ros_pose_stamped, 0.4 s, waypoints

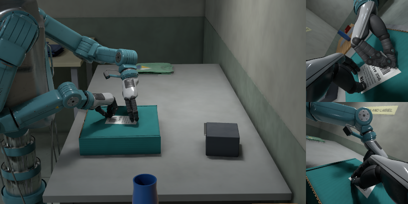R 335 -77 83, 24 47 -85, 94 10 32, 0, tips 15 41 124, 21 51 125, 5 49 124. L 420 -122 82, 13 -7 -99, 14 99 -5, 37, tips 15 -21 124, 21 -72 125, 4 -73 125. Base. Camera 121 -1550 681, 24 91 -35, 97 -26 -1
right_pose: {position: {x: 0.3350, y: -0.0767, z: 0.0834}, orientation: {x: -0.618, y: -0.738, z: -0.266, w: 0.060}}
right_gripper: {position: 0.0000}
right_thumb: {thumb_x: 0.0149, thumb_y: 0.0406, thumb_z: 0.1238}
right_index: {index_x: 0.0214, index_y: 0.0505, index_z: 0.1254}
right_middle: {middle_x: 0.0045, middle_y: 0.0491, middle_z: 0.1245}
left_pose: {position: {x: 0.4203, y: -0.1221, z: 0.0824}, orientation: {x: 0.068, y: 0.995, z: -0.032, w: 0.070}}
left_gripper: {position: 0.0365}
left_thumb: {thumb_x: 0.0153, thumb_y: -0.0207, thumb_z: 0.1242}
left_index: {index_x: 0.0208, index_y: -0.0719, index_z: 0.1252}
left_middle: {middle_x: 0.0043, middle_y: -0.0726, middle_z: 0.1253}
base: {forward: 0.0000, left: 0.0000, turn_left: 0.000}

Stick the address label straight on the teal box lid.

right_pose: {position: {x: 0.3345, y: -0.0796, z: 0.0822}, orientation: {x: -0.618, y: -0.738, z: -0.266, w: 0.061}}
right_thumb: {thumb_x: 0.0149, thumb_y: 0.0437, thumb_z: 0.1228}
right_index: {index_x: 0.0211, index_y: 0.0479, index_z: 0.1244}
right_middle: {middle_x: 0.0047, middle_y: 0.0492, middle_z: 0.1246}
left_pose: {position: {x: 0.4203, y: -0.1217, z: 0.0794}, orientation: {x: 0.056, y: 0.996, z: -0.032, w: 0.067}}
left_gripper: {position: 0.0367}
left_thumb: {thumb_x: 0.0167, thumb_y: -0.0201, thumb_z: 0.1244}
left_middle: {middle_x: 0.0043, middle_y: -0.0725, middle_z: 0.1253}
base: {forward: -0.0001, left: 0.0000, turn_left: 0.000}
